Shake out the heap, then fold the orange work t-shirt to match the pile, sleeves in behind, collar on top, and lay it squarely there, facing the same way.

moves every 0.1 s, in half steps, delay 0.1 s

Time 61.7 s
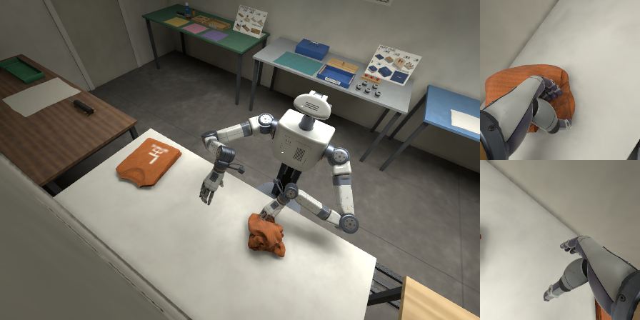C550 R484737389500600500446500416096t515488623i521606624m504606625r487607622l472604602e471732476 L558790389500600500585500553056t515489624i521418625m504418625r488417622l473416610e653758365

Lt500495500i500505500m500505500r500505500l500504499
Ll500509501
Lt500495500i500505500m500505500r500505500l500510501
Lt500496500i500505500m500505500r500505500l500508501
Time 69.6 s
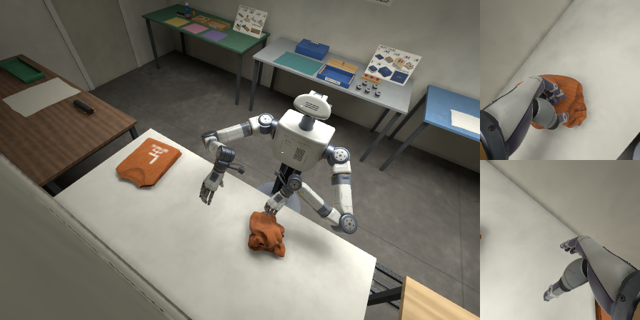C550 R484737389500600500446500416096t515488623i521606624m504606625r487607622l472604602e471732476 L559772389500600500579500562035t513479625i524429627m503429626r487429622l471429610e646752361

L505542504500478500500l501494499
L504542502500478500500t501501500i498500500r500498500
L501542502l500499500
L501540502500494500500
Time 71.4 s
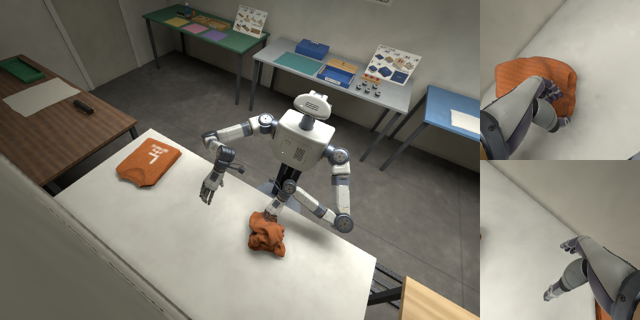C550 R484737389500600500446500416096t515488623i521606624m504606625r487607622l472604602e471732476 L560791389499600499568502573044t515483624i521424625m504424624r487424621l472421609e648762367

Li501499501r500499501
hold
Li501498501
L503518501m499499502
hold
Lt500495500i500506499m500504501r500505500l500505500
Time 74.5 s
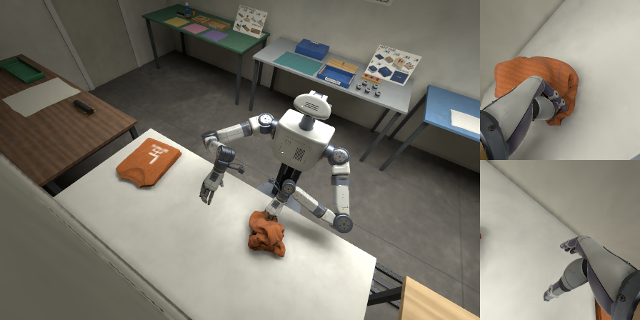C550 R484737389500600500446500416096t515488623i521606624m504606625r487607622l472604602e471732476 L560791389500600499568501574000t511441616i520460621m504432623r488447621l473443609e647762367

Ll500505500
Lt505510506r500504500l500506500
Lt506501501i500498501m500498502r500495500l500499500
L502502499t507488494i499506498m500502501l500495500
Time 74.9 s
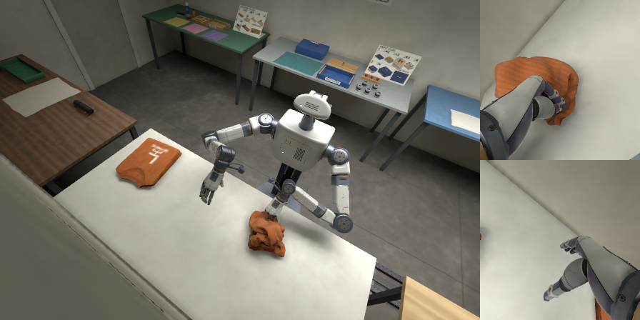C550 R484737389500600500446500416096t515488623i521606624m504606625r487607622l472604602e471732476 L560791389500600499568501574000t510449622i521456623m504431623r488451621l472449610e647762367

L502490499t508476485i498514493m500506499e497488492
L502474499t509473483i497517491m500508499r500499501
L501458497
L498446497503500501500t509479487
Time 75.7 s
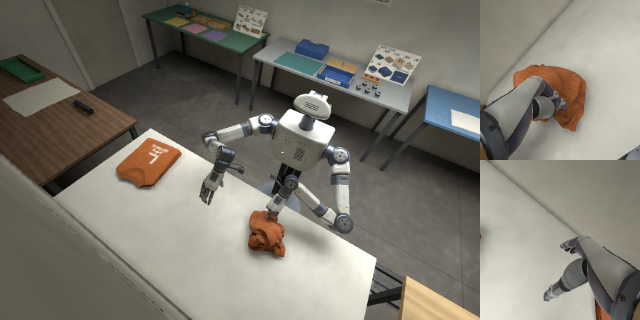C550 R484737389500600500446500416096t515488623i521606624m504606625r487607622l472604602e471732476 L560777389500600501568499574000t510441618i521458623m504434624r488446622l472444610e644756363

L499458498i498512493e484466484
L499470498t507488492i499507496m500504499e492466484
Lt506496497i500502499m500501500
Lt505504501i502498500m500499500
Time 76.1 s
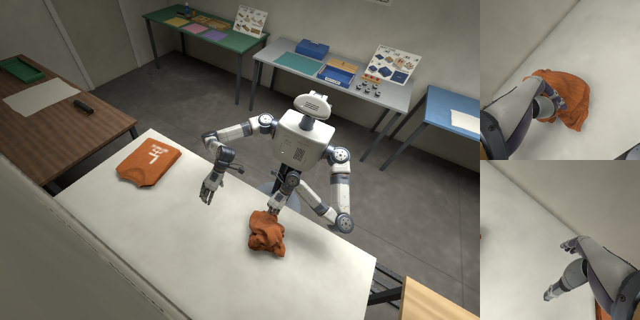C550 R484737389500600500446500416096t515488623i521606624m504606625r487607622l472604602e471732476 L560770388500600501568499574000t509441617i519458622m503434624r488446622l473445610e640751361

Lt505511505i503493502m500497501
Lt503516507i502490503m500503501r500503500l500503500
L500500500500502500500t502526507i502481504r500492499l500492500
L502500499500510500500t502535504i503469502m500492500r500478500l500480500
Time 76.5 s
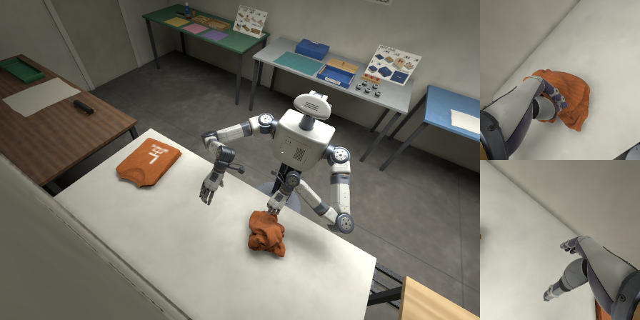C550 R484737389500600500446500416096t515488623i521606624m504606625r487607622l472604602e471732476 L560770388500600501568499574000t511451622i522452624m503434625r488447622l472446610e640750360

L503500501498516501500t502538502i501468501m500480500r500466500l501474501
L504500499497522499500t501530500i500472500r500474500l500473499
L506502501497526499500t501517499i498483499m501485500r500484499l500484498
L506502501497528499500l500493498
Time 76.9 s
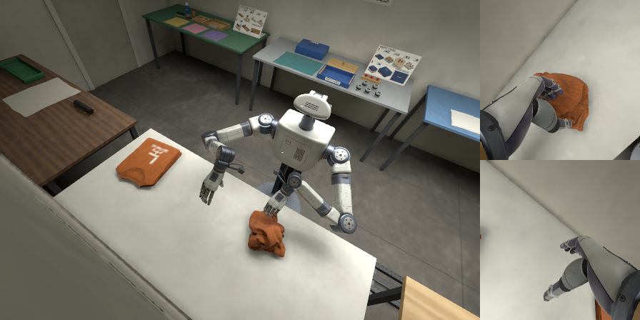C550 R484737389500600500446500416096t515488623i521606624m504606625r487607622l472604602e471732476 L560770388500600500576500565064t513494625i523414626m503416625r488413622l472413610e643749360

L506504501497530502500l500497499
L506506501497532502500t501500500
L506506501497536502500i499501501
L504508499496536501500t501499500
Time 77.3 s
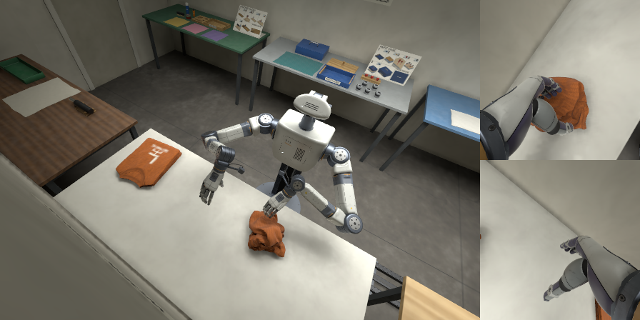C550 R484737389500600500446500416096t515488623i521606624m504606625r487607622l472604602e471732476 L561771389500600497588502548073t514497624i522409625m504410625r488409621l473409608e650748360

L504508499496538501500
L506510501496540501500
L506512501495540503500
L506514501495540503500
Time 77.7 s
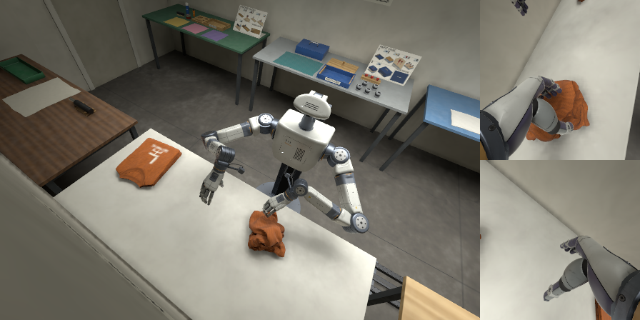C550 R484737389500600500446500416096t515488623i521606624m504606625r487607622l472604602e471732476 L562772389498600494597503523071t515496624i521410626m504410625r488409621l472408608e657747360

L506516501496540501500
L503516501496542501500
L503518501496542501500
L503518501496542501500
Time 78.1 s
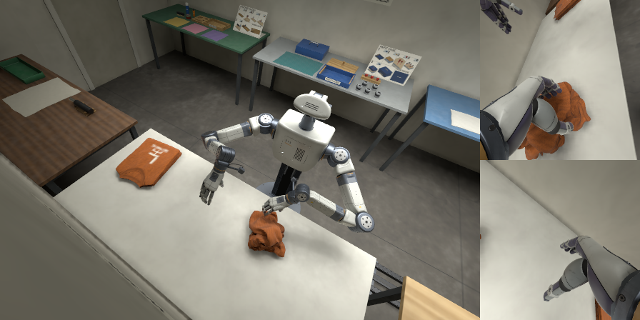C550 R484737389500600500446500416096t515488623i521606624m504606625r487607622l472604602e471732476 L563775389495600492600504495071t515496624i521410626m504410625r488409621l472408608e664746361

L504518499496540501500e516488499
L502518499497540502500e513488498
L502520499497536502500
L500522500497530502500
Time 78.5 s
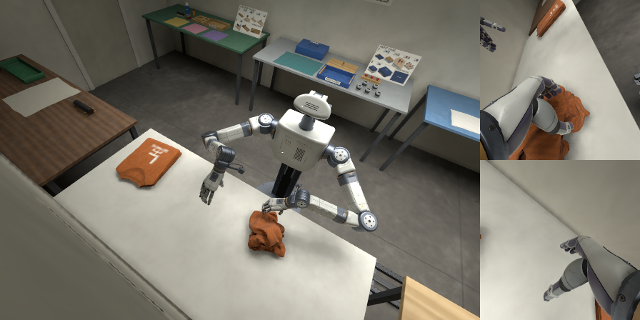C550 R484737389500600500446500416096t515488623i521606624m504606625r487607622l472604602e471732476 L563779389492599491595504468071t515496624i521410626m504410625r488409621l472408608e667744361

L501524502496522501500
L500530500
L500534500
L500536500
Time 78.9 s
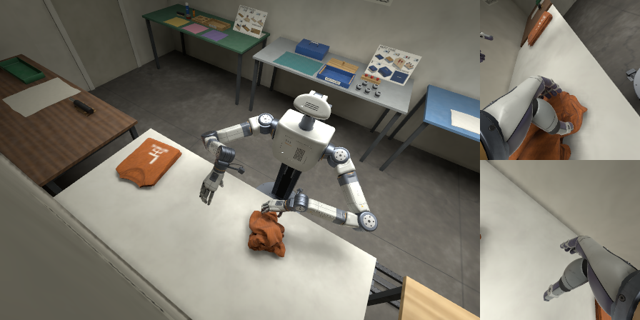C550 R484737389500600500446500416096t515488623i521606624m504606625r487607622l472604602e471732476 L563784389490599489590504457071t515496624i521410626m504410625r488409621l472408608e667744361

L500536500
L500534500
L501528502
L500516500
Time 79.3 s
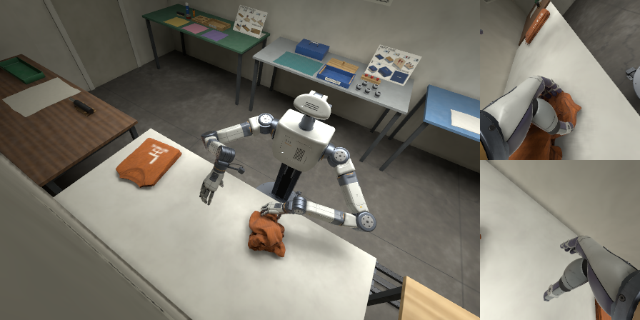C550 R484737389500600500446500416096t515488623i521606624m504606625r487607622l472604602e471732476 L563791389491599489590504457071t515496624i521410626m504410625r488409621l472408608e668748362

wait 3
Lm499500500
hold
hold
L502502499
L502504499
L500506500
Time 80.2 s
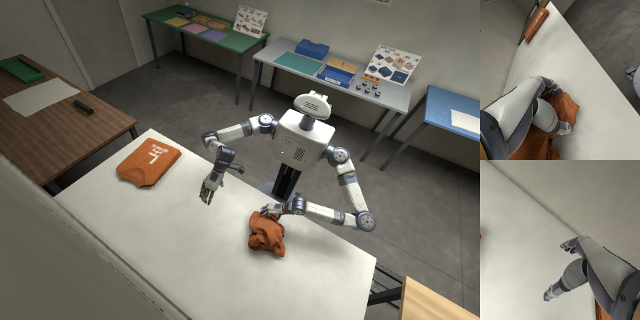C550 R484737389500600500446500416096t515488623i521606624m504606625r487607622l472604602e471732476 L563792389490599489590504457071t515496624i521410626m504410625r488409621l472408608e668748363

L500508500
hold
Lm500499500
Lt501500500i500500499m501499500
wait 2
Li500499500
Lt502501500
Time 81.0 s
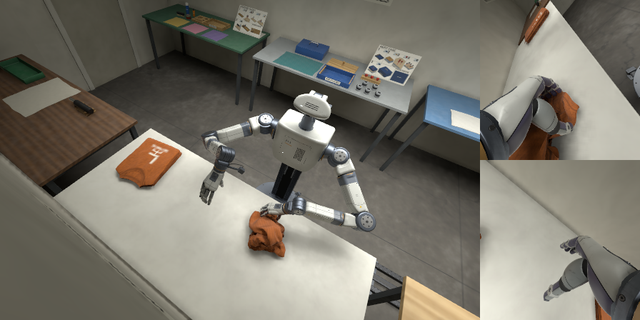C550 R484737389500600500446500416096t515488623i521606624m504606625r487607622l472604602e471732476 L563792389490599489590504457072t514496624i521410625m504409625r488409621l472408608e668749363

Lt501491500i500510500m500508500r500509500l500508501
Lt501487500i500514500m500512500r500512500l500512501
Lt501487500i500513500m500512500r500512500l500513500
Lt501488500i500510500m500512500r500511500l500510500
Lt500491500i500505500m500505500r500505500l500505500
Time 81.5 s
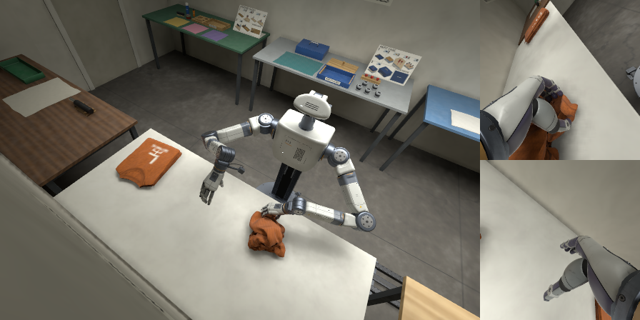C550 R484737389500600500446500416096t515488623i521606624m504606625r487607622l472604602e471732476 L563792389490599489590504457051t515487624i521422625m504420625r488420621l473420609e668749363

Lt500498500i500504500m500504500r500505500
Lt500498500m500503500l500501500
Lt501493499i500504500m500502500r500505500l500504500
Lt502478495i500511498m500506499r500504500
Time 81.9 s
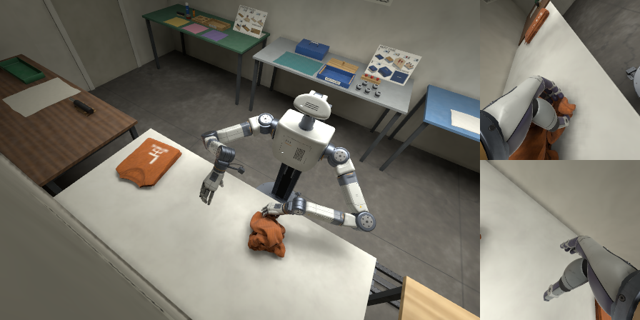C550 R484737389500600500446500416096t515488623i521606624m504606625r487607622l472604602e471732476 L563792389490599489590504457039t514481624i521428625m504426625r488427622l473425609e668749363

Lt503468490i499516496m500509498r500504500l500504500
Lt502479493r500505500l500504500
Lt501496500i500505500m500505500r500506500l500506500
Lt500504503i500501501r500506500l500506500
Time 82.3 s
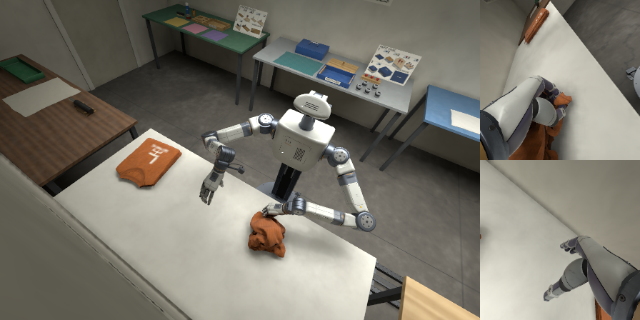C550 R484737389500600500446500416096t515488623i521606624m504606625r487607622l472604602e471732476 L563793389490599489590504457006t516457618i520439623m504433623r488432622l473430609e668749363

Lt500506503i500500501m500502501r500506500l500505500
Lt499506502r500506500l500505500
Lt499505502m500501501
Lt499505501i501498501
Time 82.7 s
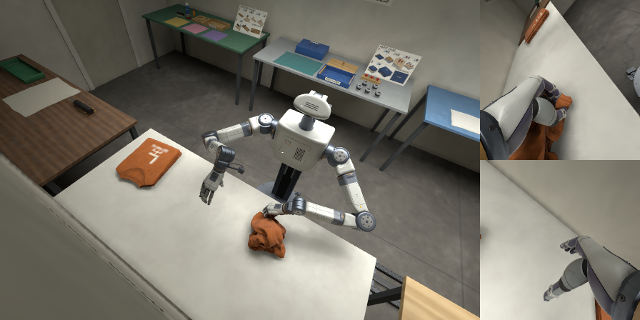C550 R484737389500600500446500416096t515488623i521606624m504606625r487607622l472604602e471732476 L563792389490599489590504457010t516463622i520440624m504436624r487438622l473437609e668749363

Lt499504501
Ll500501500
Lt500502501
Li500498501
hold
Lr500502500
Lt501490497i500504499m500503500l500501500
Lt502477491i499511496m500506498
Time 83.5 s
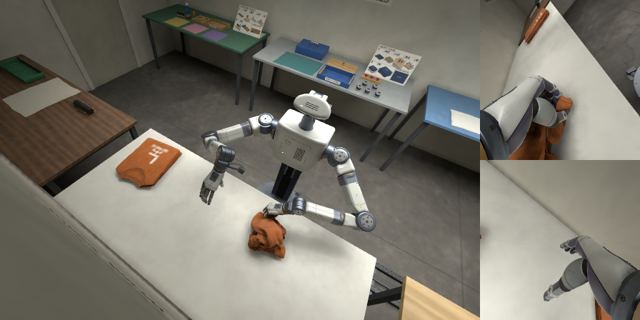C550 R484737389500600500446500416096t515488623i521606624m504606625r487607622l472604602e471732476 L563792389490599489590504457016t515469624i521440625m504436624r487440622l473439609e668749363

Lt504467484i499517493m501510497
Lt504472486i499515494r500502499l500501500
Lm500507498l500502500
Lt504473486i500517493m500507497r500503500
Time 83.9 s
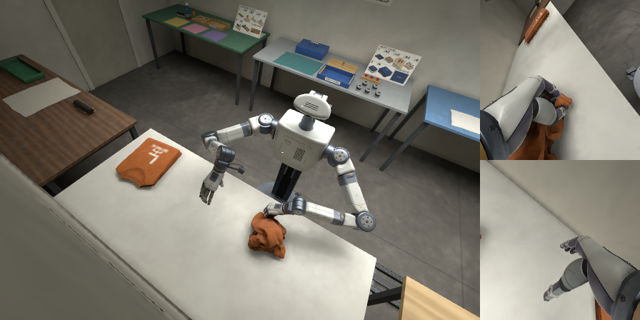C550 R484737389500600500446500416096t515488623i521606624m504606625r487607622l472604602e471732476 L563792389490599489590504457001t516459621i520443624m504442623r487441622l473440609e668749363

Li500518493m500508497r500503500l500503500
Lt504473485i499519492r500504500
Lt503472485m501509497l500503500
Li498519492
hold
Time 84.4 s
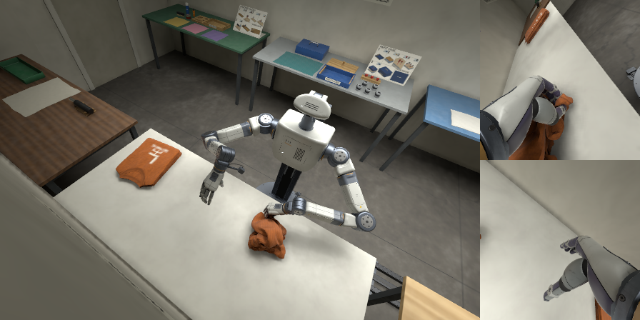C550 R484737389500600500446500416096t515488623i521606624m504606625r487607622l472604602e471732476 L563792389490599489590504457001t517458621i522443624m504442624r487444622l473443610e668749363

Lt503471484i497520492m500509496r501503499
Lm500510496l500501500
Lt502470484
Lr500502500l500502500
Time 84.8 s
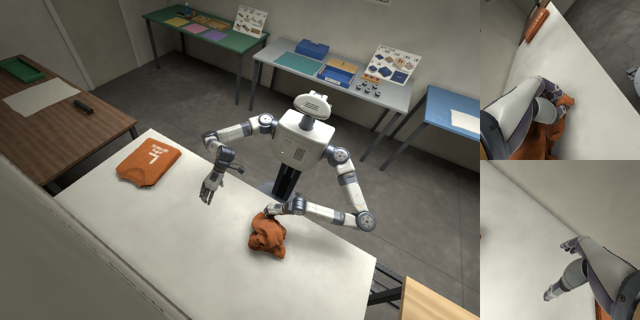C550 R484737389500600500446500416096t515488623i521606624m504606625r487607622l472604602e471732476 L563792389490599489590505457000t519459622i528445625m505443624r488446622l473445610e668749363

Lt501469483r500503500
Lm500510495
L502496499
L502482499
L498464497i491518492
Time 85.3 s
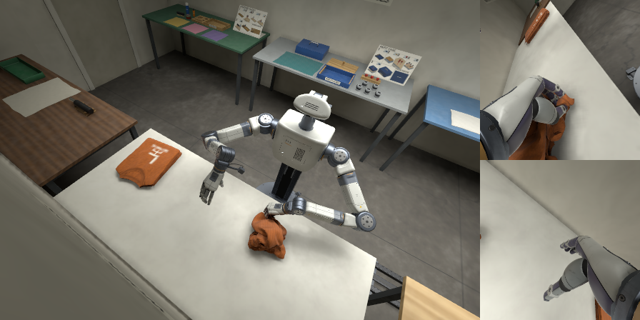C550 R484737389500600500446500416096t515488623i521606624m504606625r487607622l472604602e471732476 L563792389490599489590504457000t519458622i529445625m505443625r487448622l473446610e668749363

L498452497
L497442495
L497438495t503469483i493519491m500511495
L494434492504494502500i493520491l500501499
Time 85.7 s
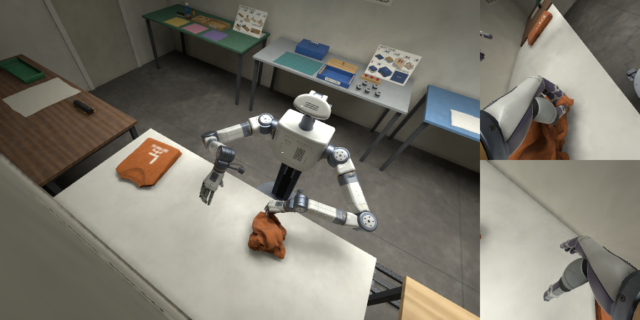C550 R484737389500600500446500416096t515488623i521606624m504606625r487607622l472604602e471732476 L563782388490599489590504457000t517458622i526444625m504443625r488448622l473446610e667745361

L494434492506488506500
L493432490507482507500t504470483
L492434491507482507500t504469483i495521490r500501499
L491438489507482507500e502474492
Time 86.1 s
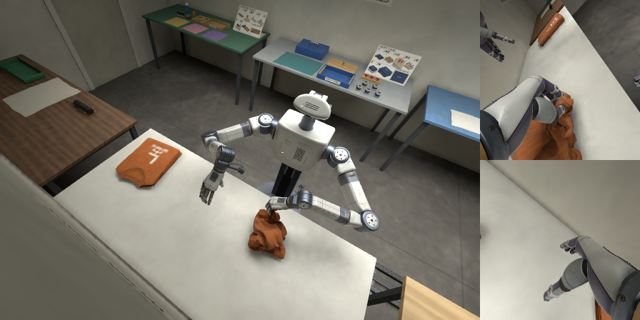C550 R484737389500600500446500416096t515488623i521606624m504606625r487607622l472604602e471732476 L562769386488599492593509465000t516457622i525444626m504443625r488449622l473447609e667741360

L491444489507484507500
L491450489507486507500i497522490m501512495
L492458491506488506500
L493472493502490503500i498523490l500501500
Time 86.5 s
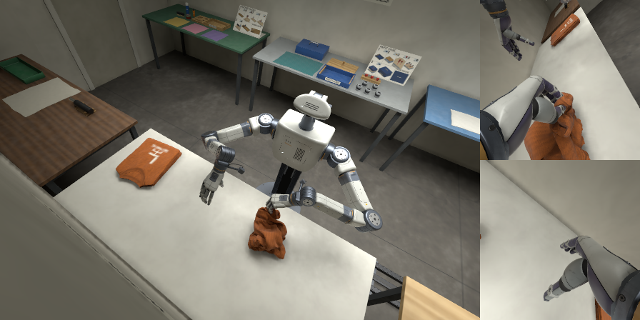C550 R484737389500600500446500416096t515488623i521606624m504606625r487607622l472604602e471732476 L560758385483599495596515475000t514457622i521443626m503442625r488450621l473447609e667736358

L496488498r500501500
L500496500
Lt506468482m501512494
Li499523489
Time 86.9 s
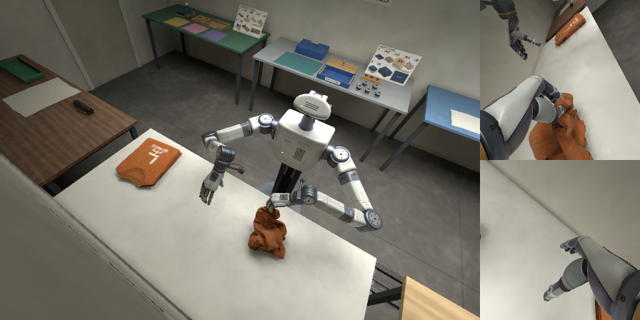C550 R484737389500600500446500416096t515488623i521606624m504606625r487607622l472604602e471732476 L559756384483598495596516478000t514457622i520443626m503443626r488450621l473448609e666735358

hold
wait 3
R500498500
R500494500 L500494500
R500486500e500486500 L500486500e500486500
